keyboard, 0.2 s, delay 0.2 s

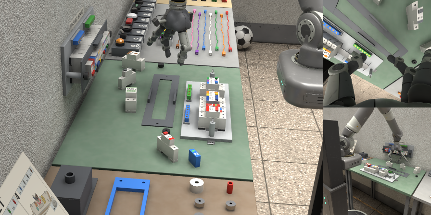R 70 686 1764, -2 100 0, -54 -1 84, 59, tips 0 -42 176, 30 124 157, 0 40 178, -30 122 159. Camera 837, 2 45 89, 100 -4 0

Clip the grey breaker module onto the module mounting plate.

> a34 w10 e16 j4
